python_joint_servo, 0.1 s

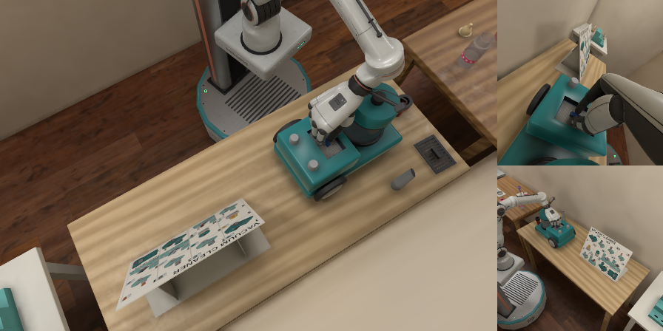R joints 11 14 95 -68 92 83, 567 -252 174, 5 -6 -100, -32 -95 3, 0, tips 22 51 178, 23 81 179, 9 64 89, -14 61 79, -31 59 73. Torso joints 320. Base. Camera 715 -697 1133, -26 22 -94, 73 69 -4
arm.servo_j([0.200, 0.246, 1.652, -1.181, 1.602, 1.445])
arm.gripper.move(0.000)
arm.move_thumb(0.022, 0.051, 0.178)
arm.move_index(0.023, 0.081, 0.179)
arm.move_middle(0.009, 0.064, 0.089)
arm.move_ring(-0.014, 0.061, 0.079)
arm.move_little(-0.031, 0.059, 0.073)
torso.move(0.320)
base.move(0.000, 0.000, 0.000)

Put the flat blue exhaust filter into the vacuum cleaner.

arm.servo_j([0.200, 0.248, 1.653, -1.182, 1.602, 1.446])
arm.gripper.move(0.004)
arm.move_thumb(0.022, 0.048, 0.177)
arm.move_index(0.023, 0.083, 0.179)
arm.move_middle(0.009, 0.064, 0.090)
arm.move_ring(-0.014, 0.062, 0.079)
arm.move_little(-0.030, 0.059, 0.073)
